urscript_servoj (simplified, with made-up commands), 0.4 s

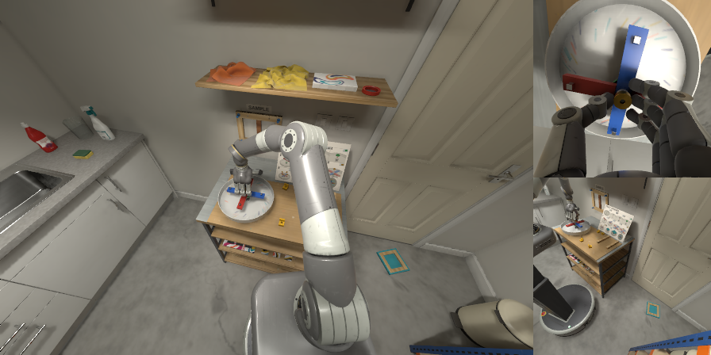R joints 1 56 31 82 -50 59 -145, 662 214 963, 0 0 -100, -99 16 0, 27, tips 0 -25 175, 30 19 176, 0 25 178, -30 19 176. Torso joints 891. Base. Camera 20 150 1759, 67 -6 -74, -9 -100 0
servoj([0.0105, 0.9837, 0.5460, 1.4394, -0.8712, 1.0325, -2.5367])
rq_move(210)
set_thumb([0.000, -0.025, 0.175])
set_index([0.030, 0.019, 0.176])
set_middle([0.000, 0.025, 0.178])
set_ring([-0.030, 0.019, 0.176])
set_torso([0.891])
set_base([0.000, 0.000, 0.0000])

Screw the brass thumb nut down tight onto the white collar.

servoj([-0.0838, 0.9449, 0.3975, 1.4398, -0.6977, 0.9850, -1.7489])
rq_move(236)
set_thumb([0.000, -0.017, 0.173])
set_middle([0.000, 0.019, 0.177])
